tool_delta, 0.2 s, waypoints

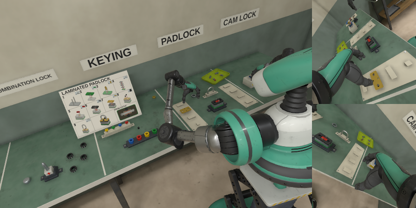R 517 680 955, 1 100 0, -40 0 92, 82, tips 15 -2 124, 24 95 125, 7 95 125, -10 40 66, -22 39 59. L 117 743 946, 0 100 1, -92 1 -40, 81, tips 15 1 125, 24 -94 126, 7 -95 126, -10 -40 66, -21 -39 60. Camera 1701, -8 62 78, 99 13 0

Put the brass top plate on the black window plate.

R500500500500500499499t500500500i500500500m500500500r500499499l501501499 L490529517500501500501t500500500i500500500m500500500r500500499l500500500
